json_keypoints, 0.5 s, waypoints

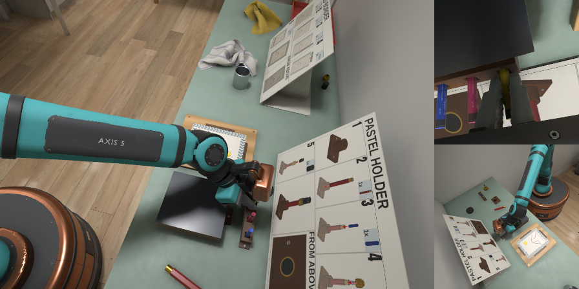R 819 346 47, 67 -5 -74, 6 100 -2, 9. Camera 735 85 662, -7 55 -83, 96 27 9
{"arm": {"points": [739.2, 352.8, 136.4, 818.2, 331.8, 47.4, 819.9, 360.9, 46.8]}}

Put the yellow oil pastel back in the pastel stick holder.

{"arm": {"points": [742.5, 350.4, 135.3, 819.4, 335.6, 43.8, 820.6, 355.6, 43.7]}}
